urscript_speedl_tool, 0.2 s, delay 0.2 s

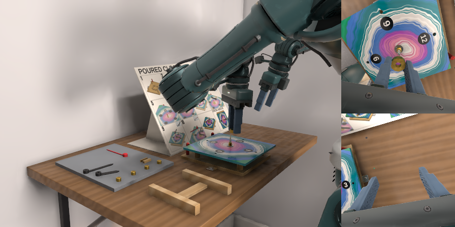R 320 221 1080, -23 95 22, 65 -2 76, 76. L 189 257 913, -1 100 0, -22 0 97, 25. Base. Camera 354, 0 23 97, 100 0 0

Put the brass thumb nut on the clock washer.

speedl(in_tool([0.000, 0.000, 0.000, 0.00, 0.00, 0.00]), a=5) # right
rq_move(79) # right
speedl(in_tool([0.004, 0.001, 0.001, 0.00, 0.00, 0.00]), a=5) # left
rq_move(254) # left
set_base([0.000, 0.000, 0.00])
